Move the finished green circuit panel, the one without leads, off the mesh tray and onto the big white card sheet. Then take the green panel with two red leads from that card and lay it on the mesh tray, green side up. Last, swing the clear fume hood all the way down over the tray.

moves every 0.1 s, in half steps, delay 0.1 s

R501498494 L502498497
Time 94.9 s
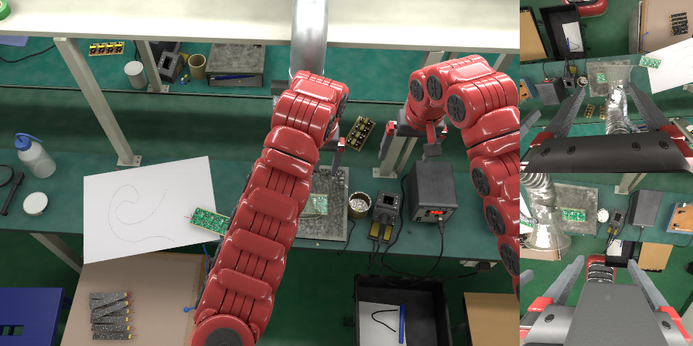C562 R570722373500600500600500491080e585654326 L521722368500600500400500509080e501656322

R504492498503500499500 L499498497501498498500
R507482500506500501500 L497502498500492496500
R513466506512500503500 L490506501501486491500
R518450509518500504500 L485510502500478486500
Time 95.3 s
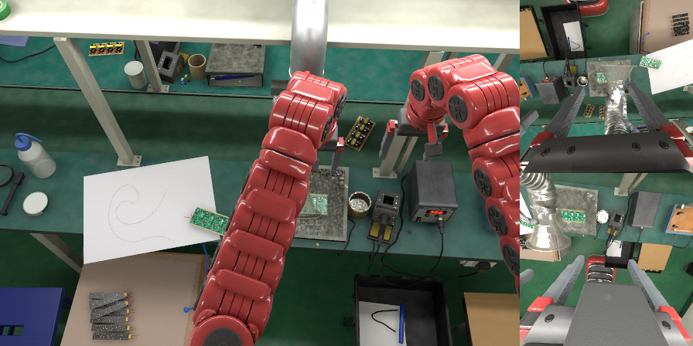C562 R571720374500600502600500491080e586653325 L521722368502600500400502507080e500657322

R523434512526500504500e543502477 L480512506499470483500
R526420514530500505500e551486468 L477514507497464479500
R529414518533500507500 L474514507496460476500
R531412519533500507500 L471510508494458475500
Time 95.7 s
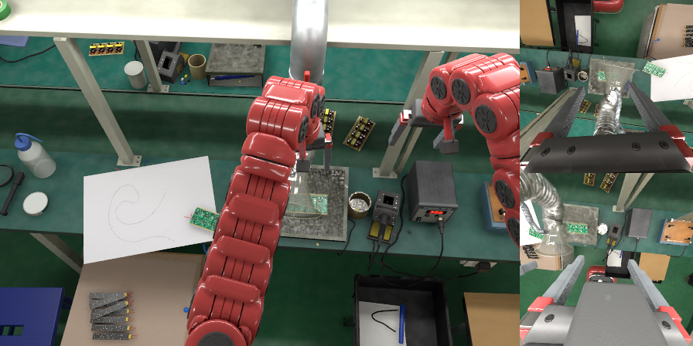C562 R574709376498599517600504491080e593654321 L518725369512599500401512490080e494660323

R531412519533500507500 L470504510494458475500
R531410519535500505500 L471500512493458477500
R529414518532500506500 L471496512493458477500
R525422516528500504500e533486481 L470494510490458478500e446480499
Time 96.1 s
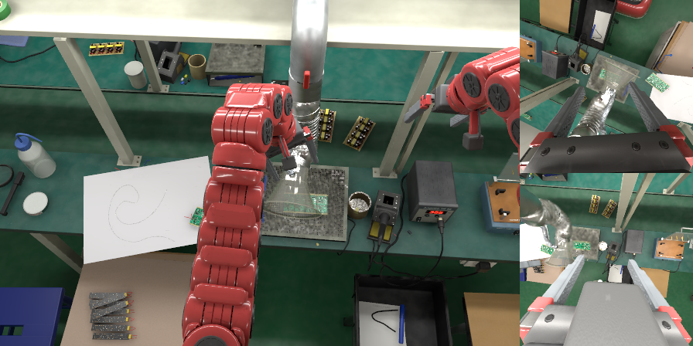C562 R579695380494593536599509492080e599653315 L512726371526597501409524466080e485666323

R522434514524500503500 L469494509490458478500
R518452509518500502500 L469490509490458478500
R510468504511500502500 L470486510490458478500
R506484501506500501500 L471486512489458476500
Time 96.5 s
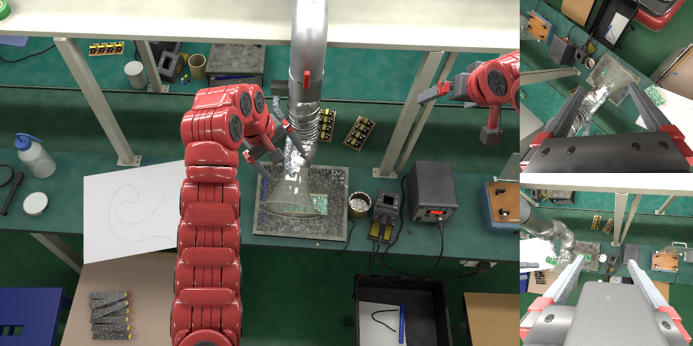C562 R583684382493587548599512494080e604651312 L507725373537593503424532444080e476665323

Re503500499 L470488514489458476500e455502500
L468488513489460476500
L468486513489460479500
L468484510488460478500
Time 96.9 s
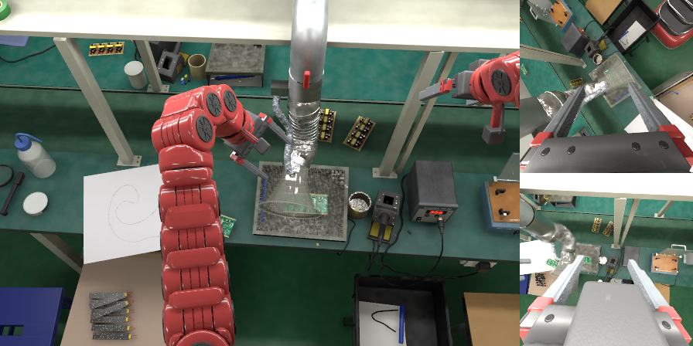C562 R583683383492587549599512494080e604651311 L502723376549587507444537425080e468666322

L469484511488458478500
L468484513488458478500
L467486515488458478500
L466484516488460478500
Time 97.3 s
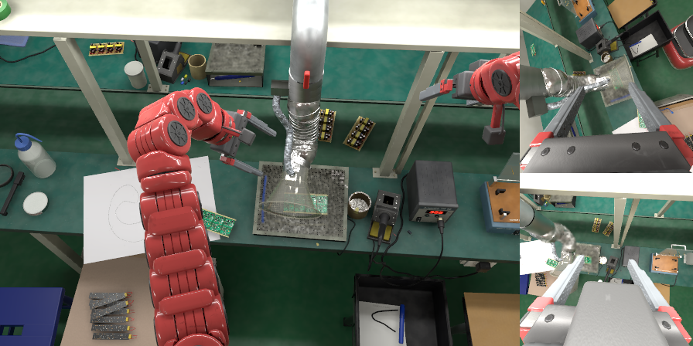C562 R583683383492587549599512494080e604651311 L497721379557581513469536412080e461667320

L467484515489460476500
L469482516489460476500
L466482516486458477500e467520489
Re500498504 L465482518486458477500e472522492
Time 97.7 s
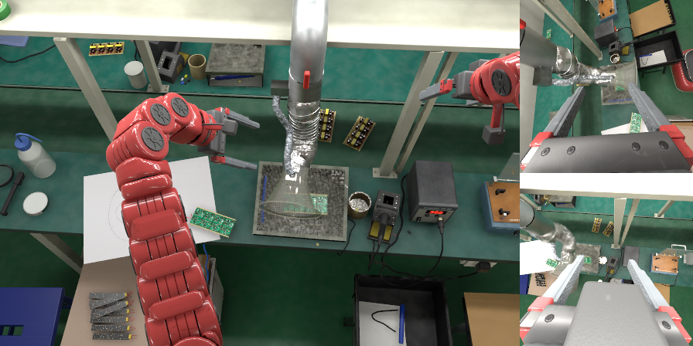C562 R583683383492587549599512494080e604651311 L491719382563575521495532405080e454666318

L464484520486460477500e472514492
L464484520486460477500
L464484520488460478500e476500490
Re502496504 L464480520486460477500e478500491
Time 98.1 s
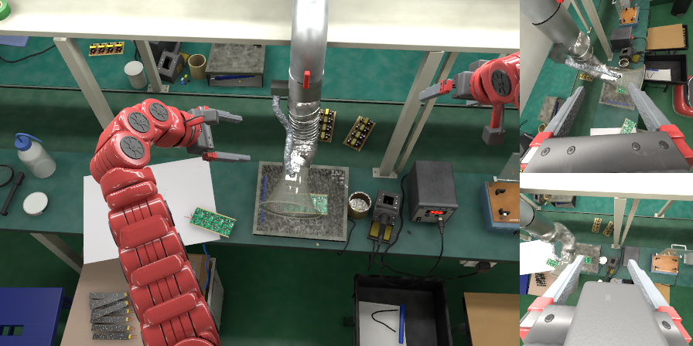C562 R583683383492587549599512494080e604652311 L485717386567568531521522405080e449669316

L465484518488462478500e479512489
Re501496503 L467482519489466479500e483518497
Re500500504 L472488515492472483500e488522497
L481490512493480489500e493514503
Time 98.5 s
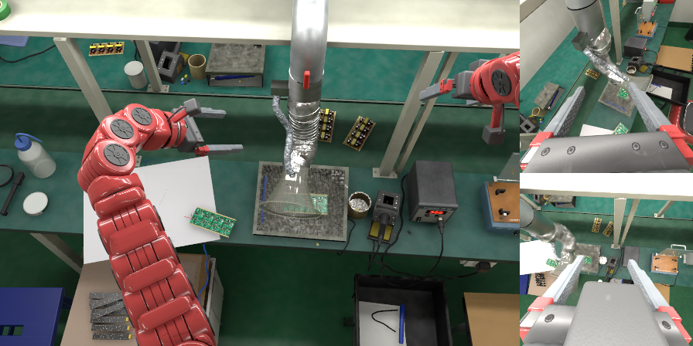C562 R583683383492587550599512494080e604651312 L478714390567562540543511410080e445670314

L490494505495488492500e496506502
Le501496506
L500498496
L503496495500498500500
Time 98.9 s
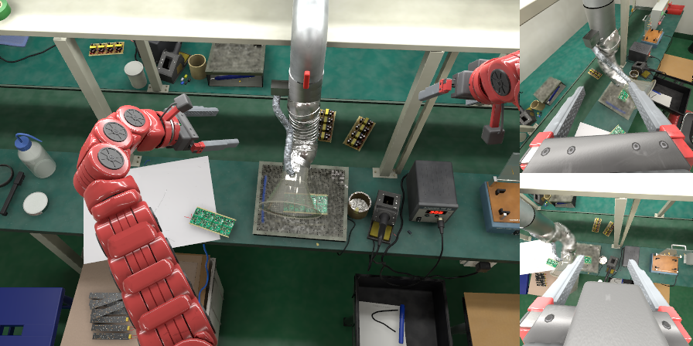C562 R583683383492587549599512494080e604651311 L476713391567560543549506413080e444671314

hold
L502498497
hold
hold
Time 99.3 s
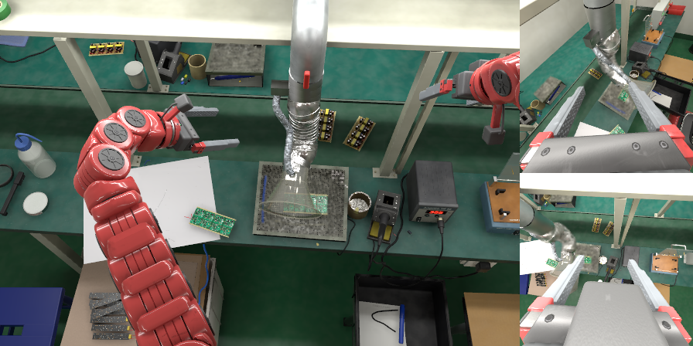C562 R583683383492587549599512494080e605651311 L476714391567560543550506414080e444671313

hold
R503496495 L504494493
L505494492
R503496495 L505494492
R503496495
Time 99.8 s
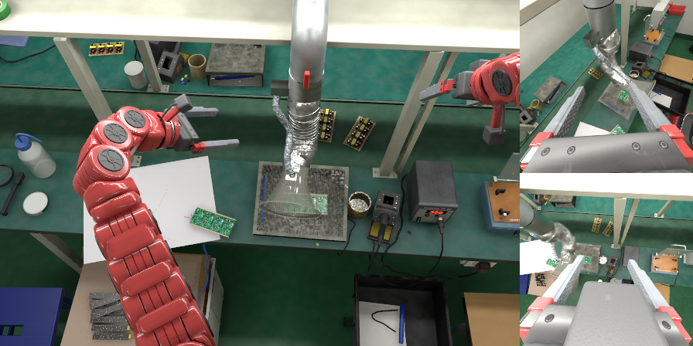C562 R583683383492587549599512494080e605651311 L476713391567560543550506414080e444671313

hold
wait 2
R502500497 L502498497
R502504497e501506503 L502504497e501506506
R502512497 L502512497
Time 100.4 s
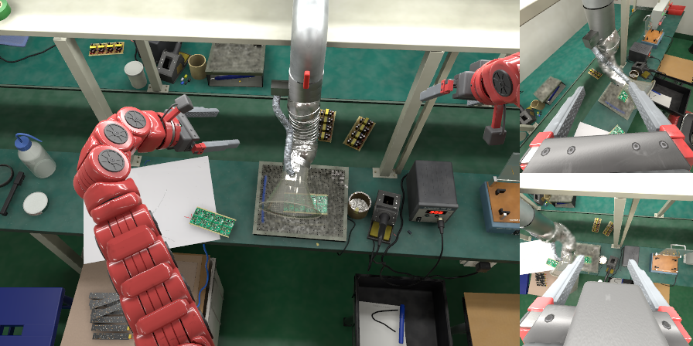C562 R583683383492587549599512494080e605651311 L476713391567560543550506414080e444672312

R502522497e500522504 L502520497e502524504
R502530497e500532504 L504528498e504528505
R502540497 L505540496
R501546498e499546502 L505546496e504544505
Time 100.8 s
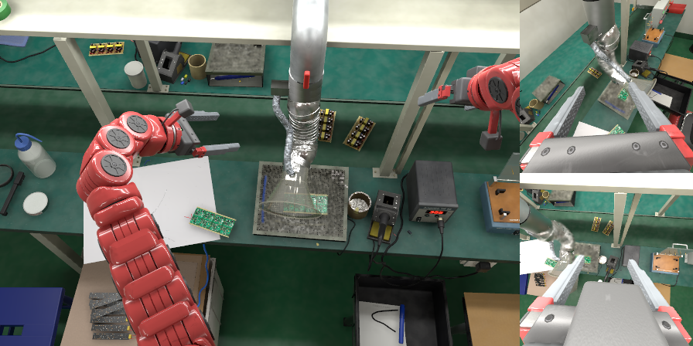C562 R583687382492587549599512494080e605654311 L476717391567560543550506414080e444675313

R502554497e500554500 L503554495e502554504
R502558497e501560503 L501558494e504560505
R502558497e500560504 L500558496e504560505
R501556498e501560506 L502556497e501558506
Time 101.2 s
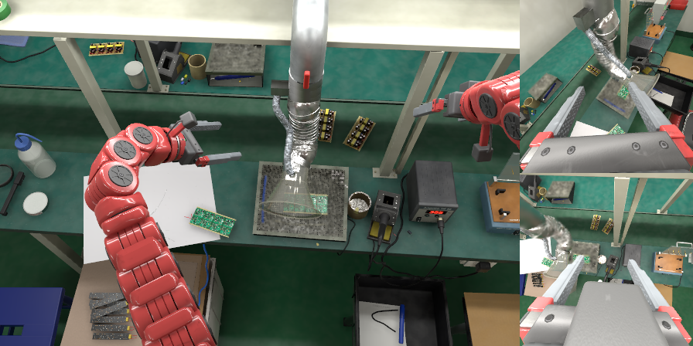C562 R583697382492587550599512494080e605663310 L476727391567560543550506414080e444684312

R502558497e500560504 L502556497e502558504
R502554497e500556504 L502554497e504554505
R502556497e501558503 L502556497e503558507
R502556497e501556503 L502554497e504556505
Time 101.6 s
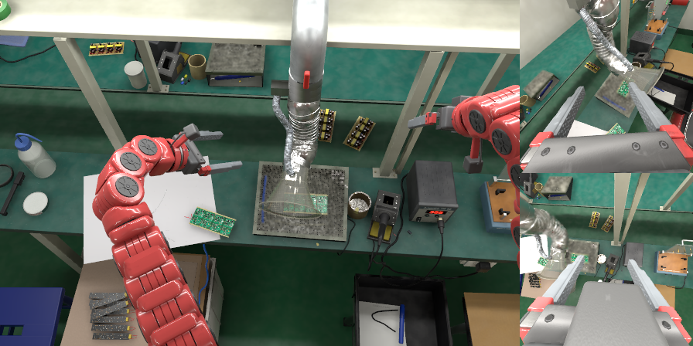C562 R583706382492587549599512494080e605673311 L476737391567560543550506414080e444693312

R502558497e501558503 L504556498e504558505
R502556497e500558504 L504554498e504556505
R502556497e500558504 L502556497e502556504
R502554497e502556504 L503552495e502556504
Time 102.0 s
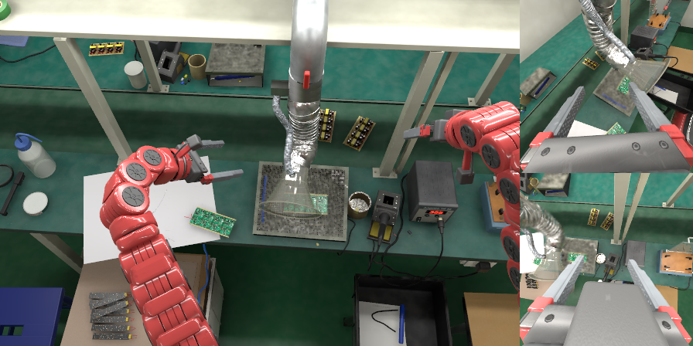C562 R583716382492587549599512494080e605682310 L476747391567560543550506414080e444703313

R502552497e502554504 L503550495e502554504
R502548497e500550504 L502548497e502552504
R502548497e500550504 L502548497e502548504
R501546498e501546506 L502546497e502546504
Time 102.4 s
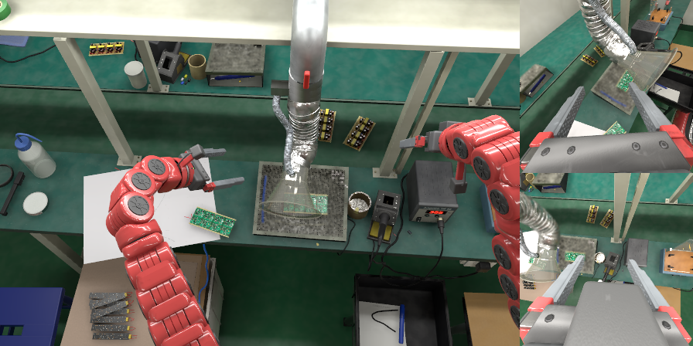C562 R583725382492587549599512494080e605692310 L476756391567560543550506414080e444713313

R501542498e501544506 L502542497e504542505
R501546498e501548506 L502546497e504548505
R502552497e502554504 L502550497e504552505
R502558497e502560504 L502556497e502560504
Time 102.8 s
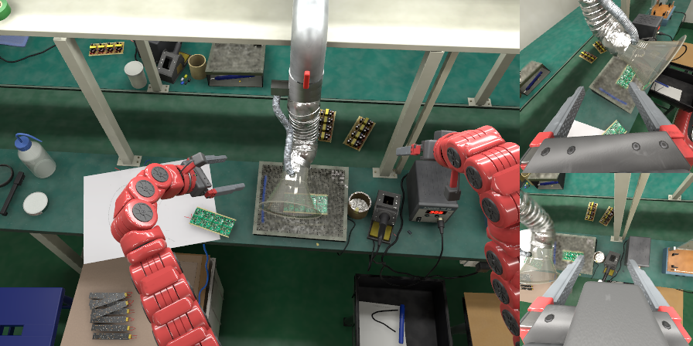C562 R583733382492587549599512494080e605700311 L476764391567560543550506414080e444720313

R504558498e501560503 L502556497e502558504
R502556497e502558504 L502556497e502560504
R501556498e502556504 L502556497e502558504
R501554498e500556504 L502554497e504556505
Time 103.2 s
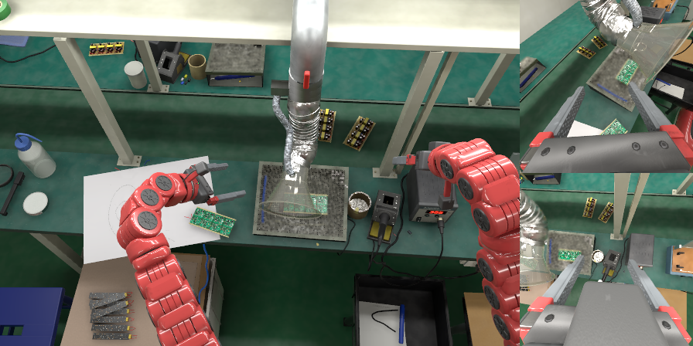C562 R583743382492587549599512494080e605710310 L476774391567560543550506414080e444730313

R502556497e500560504 L502556497e504556505
R502558497e500562504 L502556497e502560504
R502556497e501558503 L502554497e502558504
R501552498e501552503 L502550497e502554504
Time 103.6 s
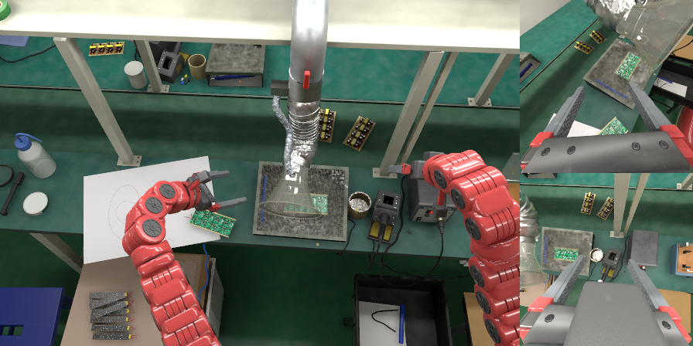C562 R583753382492587549599512494080e605719311 L476784391567560543550506414080e444740313

R501544498e502546504 L502544497e504544505
R502548497e502550504 L504548498e502548504
R502550497e502552504 L504550498e502552504
R502548497e502550504 L502546497e502550504
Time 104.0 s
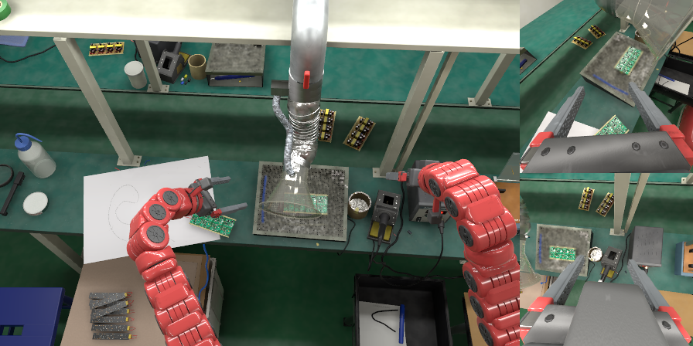C562 R583762382492587550599512494080e605728311 L476792391567560543550506414080e444749313

R501542498e500544504 L501542498e504544505
R501542498e501544506 L501540498e502542504
R501542498e503546507 L502540497e504544505
R503538499e500544507 L502536497e501542503
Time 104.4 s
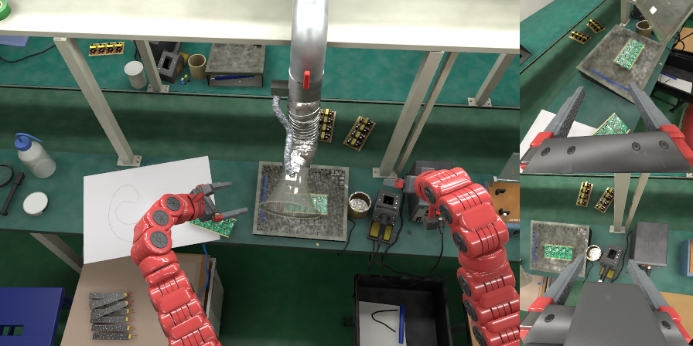C562 R583770382492587549599512494080e605736311 L476800391567560543550506414080e444757313

R504530498e500534504 L502528497
R502520497e501524503 L502520497e502524504
Re501514503 L502512497e504516505
hold
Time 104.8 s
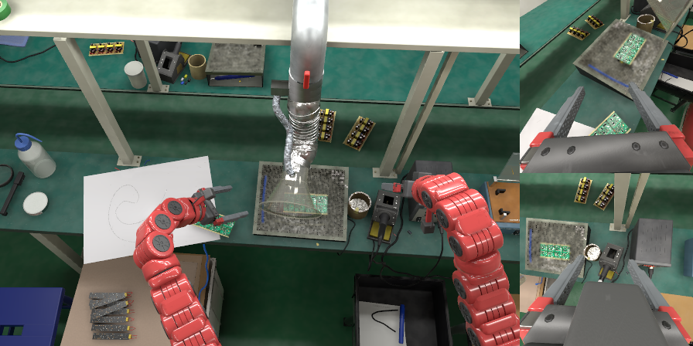C562 R583775382492587549599512494080e604742311 L476805391567560543550506414080e444762313

R501500498
hold
hold
hold
hold
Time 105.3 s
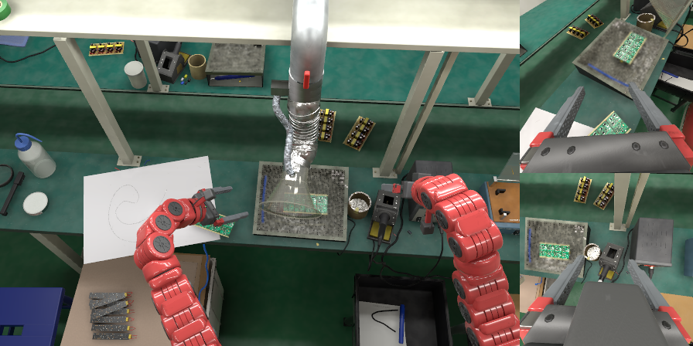C562 R583775382492587550599512494080e605743311 L476805391567560543550506414080e444764313

L515500502501500498460
L529502506501498494460
L549508516503496488460
L564512526503492483460
L581518537505490477460
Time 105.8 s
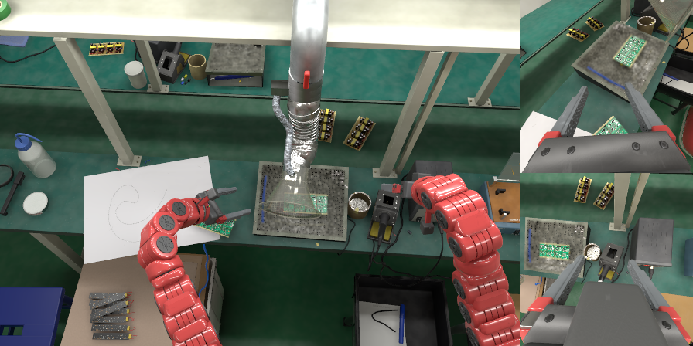C562 R583775382492587549599512494080e605743311 L480806392568558544551505414060e445766313

L593520547507488474460
L592518546508488472469
L588514541509490475500
L578506534508490476500
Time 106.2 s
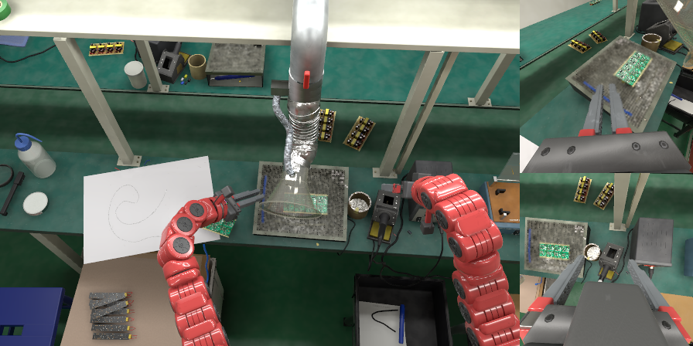C562 R583775382492587549599512494080e605743311 L494810399573547549556500417003e452775315

L572498528507490478500
L560496521506490483500
L548494514504494486500
L528494508
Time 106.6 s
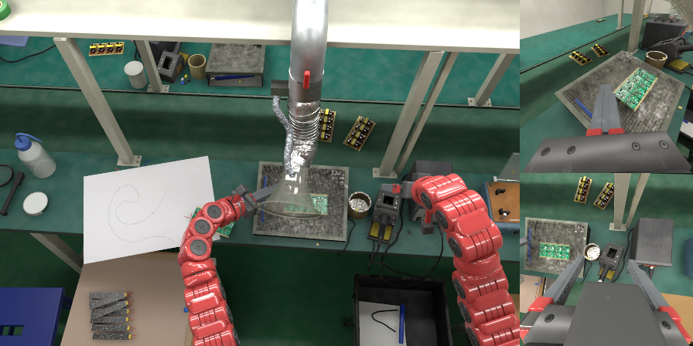C562 R583775382492587549599512494080e605743311 L506811404576536555560495420000e459784317

L512496503502498497500
L506498499
R501498498
L502498497
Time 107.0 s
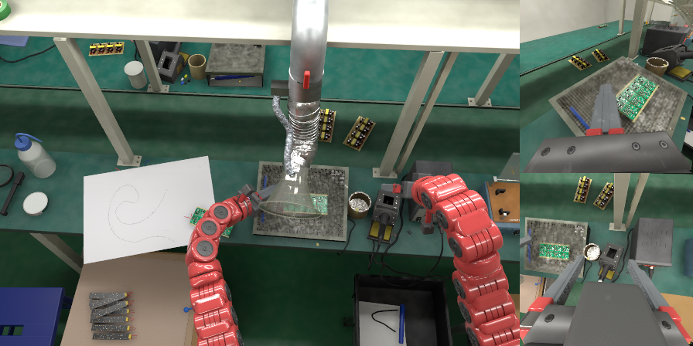C562 R583775382492587549599512494080e605743311 L510811406576533557561494421000e462786317

hold
L503500499
L508502503
L516504508
L524508515
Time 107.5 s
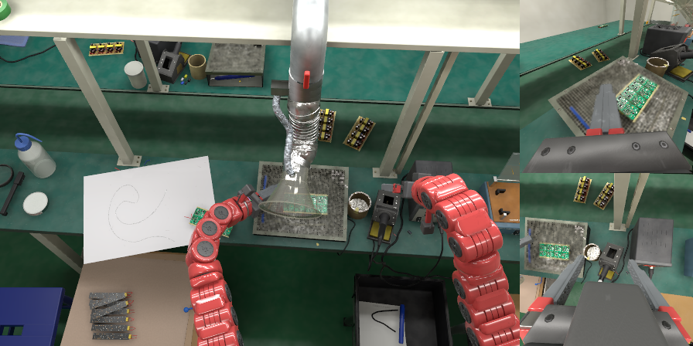C562 R583775382492587549599512494080e605743311 L510811406576532557561495421000e462786317

L526516519
L523526519
L519530514
L508528505
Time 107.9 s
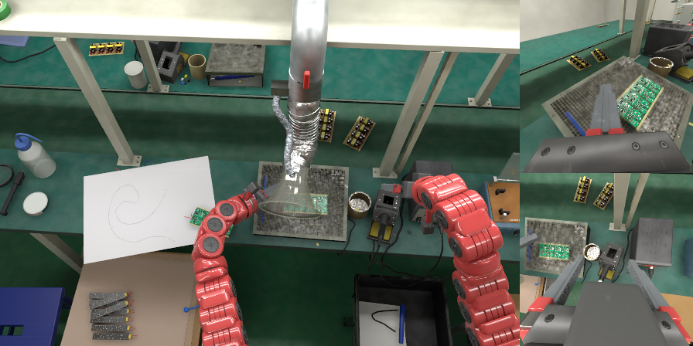C562 R583775382492587550599512494080e605743311 L514814409576532556561494421000e465787320

L501522491498500499500
L494514475496502500500
L491508461492504497500
L487506449490508496500
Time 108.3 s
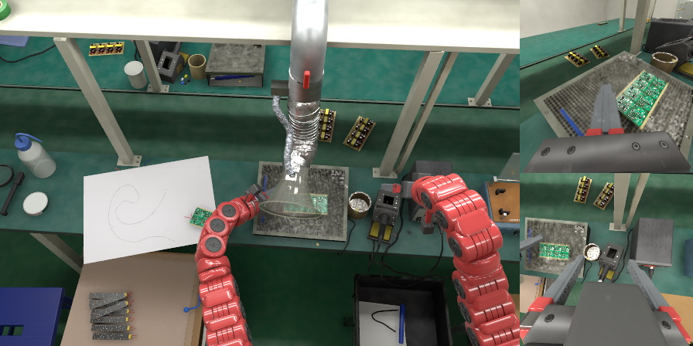C562 R583775382492587549599512494080e605743311 L515818409576533556561493421000e466790320

L488506443487512494500
L488508440484514495500
L494506442484514495500
L497506444484512495500
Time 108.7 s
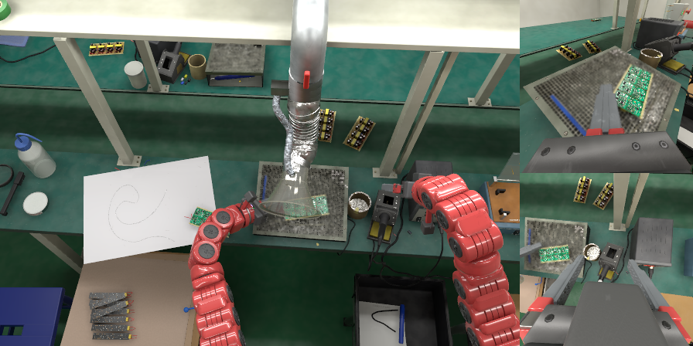C562 R583775382492587549599512494080e605743311 L512820401580534550557486419000e462790317

L501504453487510494500
L501502465490508496500
L503494476
L500480486
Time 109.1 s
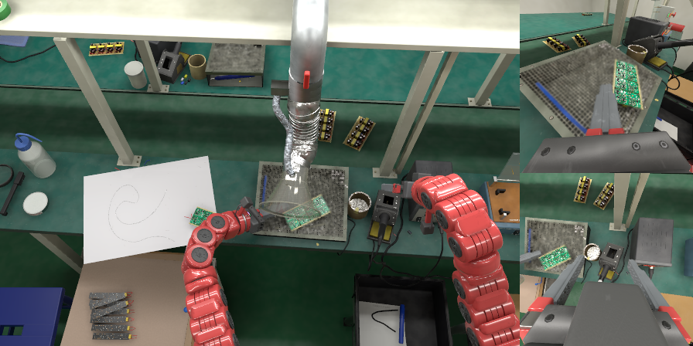C562 R583775382492587549599512494080e605743311 L512821393583535542551479417000e459789314

L490470486500502500500
L479464485504502505500
L467468477508502510540
L461476471512504515540
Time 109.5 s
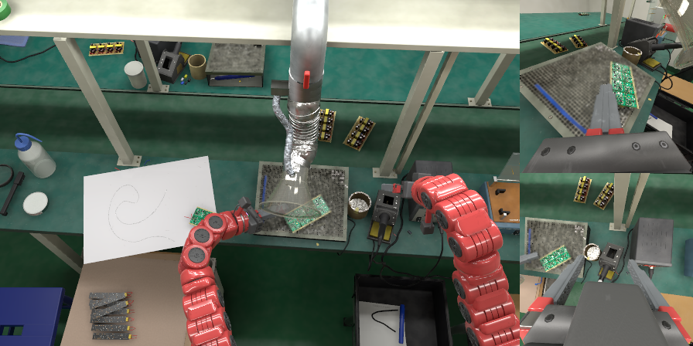C562 R583775382492587549599512494080e605743311 L510818391584536541550478416000e457787313

L465488466515504517540
L474496467515504517540
L489500469517502515540
L504502467519502514540
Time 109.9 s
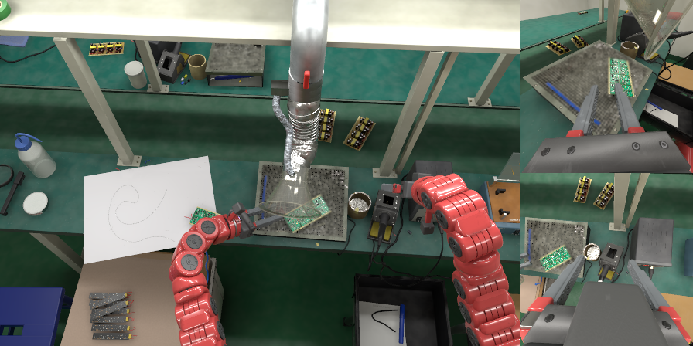C562 R583775382492587549599512494080e605743311 L504815386581540542550489414037e454784307

L526488469525506513529e530524464
L536472476526510511500e553546484
L527476484519508507500e574570499
L501504484507496504500e583580503
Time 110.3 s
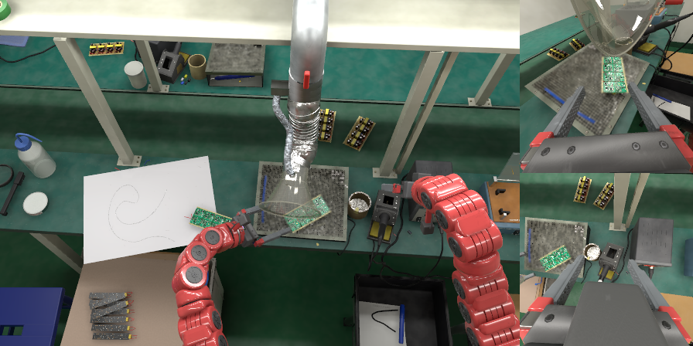C562 R583775382492587549599512494080e605743311 L507814381579541545548505412080e457787301

L491522480501492503500e579570502
L497518479502494501500e567550499
L506508480503498502500
L512502481505500503500
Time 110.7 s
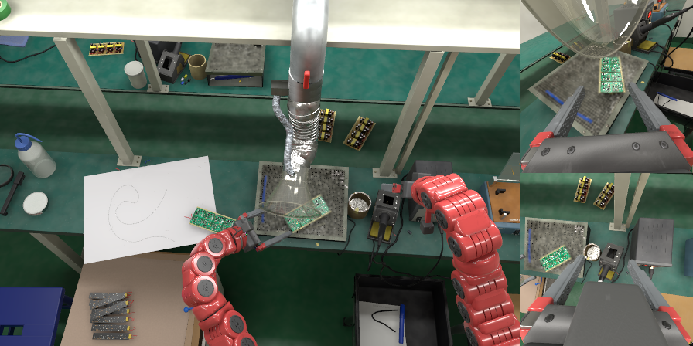C562 R583775382492587549599512494080e604743311 L507815379577540549550510414080e471799300

L514502478507500504500
L514500481507500504500
L512500484
hold
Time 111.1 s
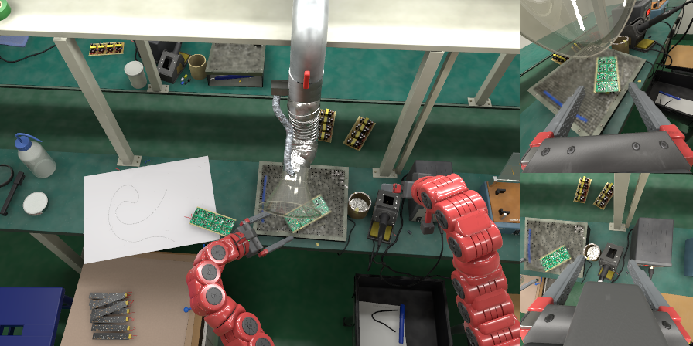C562 R583775382492587549599512494080e604743311 L508815376576540551550514415080e480801300

hold
hold
L501498498
hold
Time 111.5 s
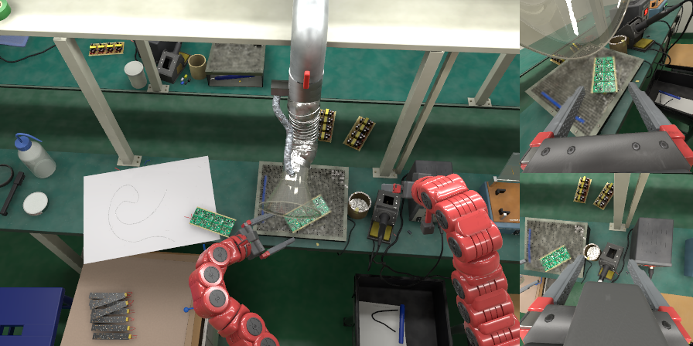C562 R583775382492587549599512494080e604743311 L509815375576540551550515414080e481802300

hold
L500498500
hold
L500498500
hold
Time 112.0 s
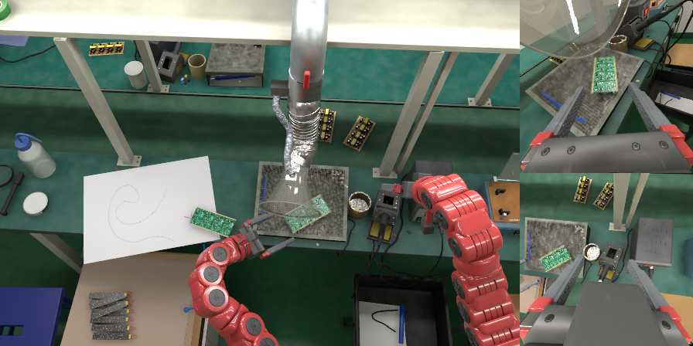C562 R583775382492587550599512494080e604743311 L509816375576540551550514414080e481802300

hold
L507504507e495510508
L517510515502502501500e493512512
L526520526502504501500e490518515
L533528530502506501500e489520517
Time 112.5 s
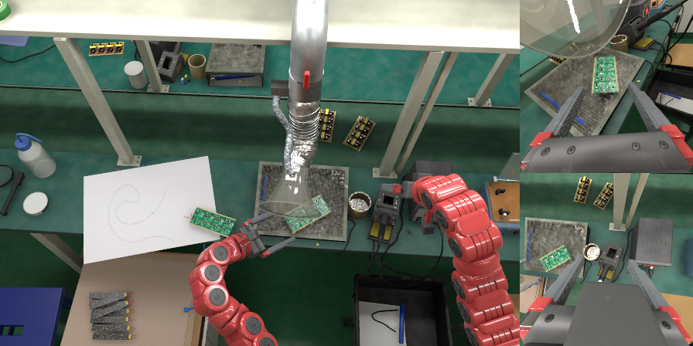C562 R583775382492587550599512494080e604743311 L510816377576540551549515414080e480803301

L532530527500504500500e490518520
L526526523e498516515
L521520515e504512509
L516516512e505512508
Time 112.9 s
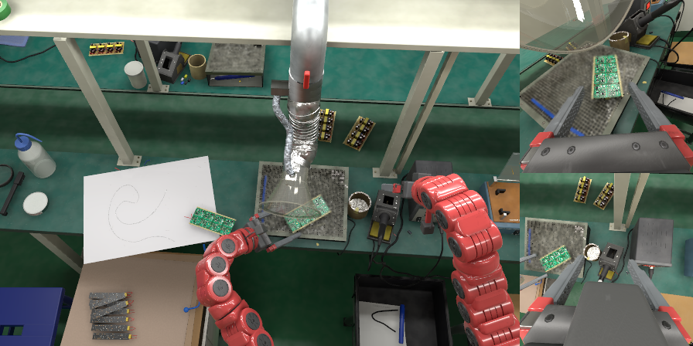C562 R583775382492587550599512494080e604743311 L515821381578540548547515413080e479805303

L510508506
hold
L503500499
L501498498500500500477
